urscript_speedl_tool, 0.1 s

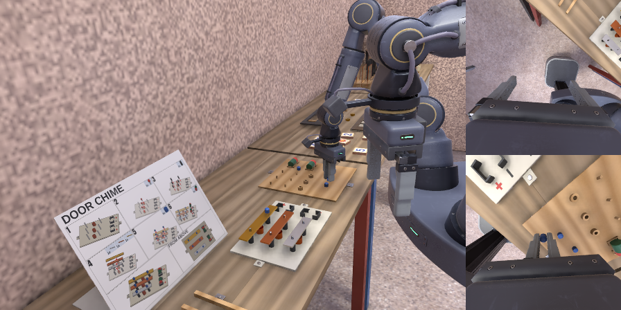R 284 587 1166, 0 100 0, -41 0 91, 14. L 218 292 523, 0 100 0, 1 0 100, 110. Base. Camera 651, -3 38 93, 100 9 0

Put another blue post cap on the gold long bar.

speedl(in_tool([0.139, -0.052, -0.095, 0.00, 0.00, 0.00]), a=5) # right
rq_move(255) # right
speedl(in_tool([-0.004, 0.000, -0.001, 0.00, 0.00, 0.00]), a=5) # left
rq_move(0) # left
set_base([0.000, 0.000, 0.00])
